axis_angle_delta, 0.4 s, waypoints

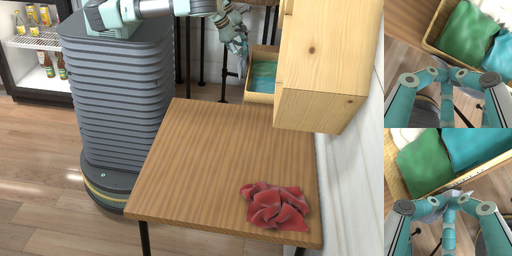R 526 60 109, 53 8 -84, -72 -48 -50, 0, tips 0 -11 145, 5 4 143, -6 5 143. L 524 165 110, 53 -8 -84, 72 -48 50, 1, tips 0 10 145, 6 -5 144, -6 -5 144. Base. Camera 622 -1406 846, -16 77 -62, 98 21 0

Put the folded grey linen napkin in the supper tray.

right position: 12.9 0.1 -3.2; rotation: 0.26 -0.97 -0.05 0.6; gripper: 0.0; thumb: 0.0 0.9 -0.5; index: -0.9 -0.6 -0.7; middle: 0.9 -0.7 -0.6
left position: 13.0 0.1 -3.2; rotation: -0.13 -0.99 0.03 0.7; gripper: 0.0; thumb: 0.0 -1.0 -0.5; index: -1.0 0.7 -0.6; middle: 0.9 0.7 -0.6
base: 0.0 0.0 0.0
